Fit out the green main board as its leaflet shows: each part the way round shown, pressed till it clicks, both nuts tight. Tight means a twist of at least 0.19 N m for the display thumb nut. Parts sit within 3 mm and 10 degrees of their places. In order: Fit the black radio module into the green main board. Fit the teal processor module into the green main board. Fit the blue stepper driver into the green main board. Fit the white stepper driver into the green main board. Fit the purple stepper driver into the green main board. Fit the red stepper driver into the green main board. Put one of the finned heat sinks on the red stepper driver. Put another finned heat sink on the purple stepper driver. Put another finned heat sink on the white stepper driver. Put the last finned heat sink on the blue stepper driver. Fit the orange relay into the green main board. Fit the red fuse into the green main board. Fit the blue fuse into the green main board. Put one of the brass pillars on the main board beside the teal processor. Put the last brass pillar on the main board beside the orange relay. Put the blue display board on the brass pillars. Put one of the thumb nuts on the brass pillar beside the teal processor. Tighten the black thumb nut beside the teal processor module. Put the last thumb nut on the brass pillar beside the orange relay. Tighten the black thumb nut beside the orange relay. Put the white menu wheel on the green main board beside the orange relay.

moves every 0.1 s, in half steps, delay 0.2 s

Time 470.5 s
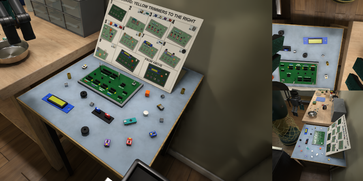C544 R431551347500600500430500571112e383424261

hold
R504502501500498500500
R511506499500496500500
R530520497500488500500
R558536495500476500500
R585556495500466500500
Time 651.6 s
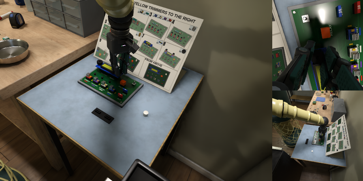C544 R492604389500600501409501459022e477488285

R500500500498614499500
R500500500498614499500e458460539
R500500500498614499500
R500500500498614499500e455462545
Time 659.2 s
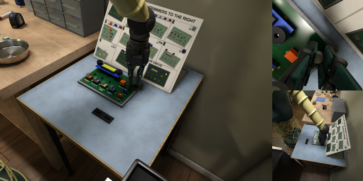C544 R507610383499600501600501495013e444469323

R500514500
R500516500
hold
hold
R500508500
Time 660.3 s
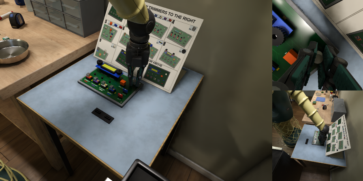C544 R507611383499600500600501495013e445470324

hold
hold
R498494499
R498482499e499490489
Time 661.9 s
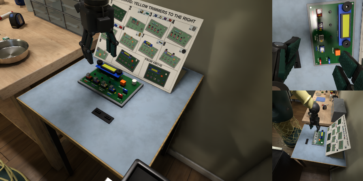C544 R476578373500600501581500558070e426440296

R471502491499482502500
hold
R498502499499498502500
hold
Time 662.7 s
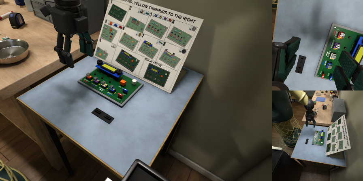C544 R459578368499600500554501584070e425437289

hold
hold
hold
hold
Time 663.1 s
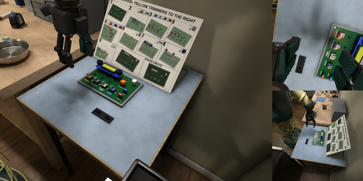C544 R459578368499600500554501584070e425437289

hold
hold
hold
hold
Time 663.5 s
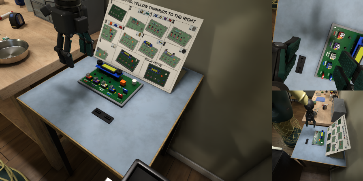C544 R459578368499600500554501584070e425437289

done
